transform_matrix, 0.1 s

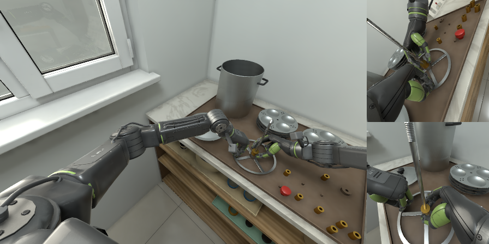R 579 -96 905, -22 58 -78, 95 29 -5, 26, tips 15 27 124, 24 69 126, 6 68 126, -10 40 66, -21 40 60. L 547 -14 889, 1 0 -100, -56 83 -1, 0, tips 13 -44 122, 24 -46 122, 6 -53 124, -10 -43 56, -22 -42 51. Base. Camera 100 32 1437, 67 29 -68, 40 -92 0
right matrix: -0.200 0.955 -0.219 0.579 0.760 0.293 0.581 -0.096 0.619 -0.050 -0.784 0.905; gripper: 0.026; thumb: 0.015 0.027 0.124; index: 0.024 0.069 0.126; middle: 0.006 0.068 0.126; ring: -0.010 0.040 0.066; little: -0.021 0.040 0.060
left matrix: -0.825 -0.565 0.011 0.547 -0.565 0.825 -0.003 -0.014 -0.007 -0.009 -1.000 0.889; gripper: 0.000; thumb: 0.013 -0.044 0.122; index: 0.024 -0.046 0.122; middle: 0.006 -0.053 0.124; ring: -0.010 -0.043 0.056; little: -0.022 -0.042 0.051
base: 0.000 0.000 0.000

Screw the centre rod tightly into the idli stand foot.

right matrix: -0.201 0.955 -0.220 0.578 0.759 0.294 0.581 -0.096 0.619 -0.051 -0.784 0.905; gripper: 0.024; thumb: 0.015 0.031 0.124; index: 0.024 0.070 0.125; middle: 0.006 0.069 0.126
left matrix: -0.824 -0.567 0.009 0.547 -0.567 0.824 0.002 -0.013 -0.009 -0.003 -1.000 0.886; thumb: 0.020 -0.073 0.105; index: 0.020 -0.037 0.117; middle: 0.004 -0.037 0.115
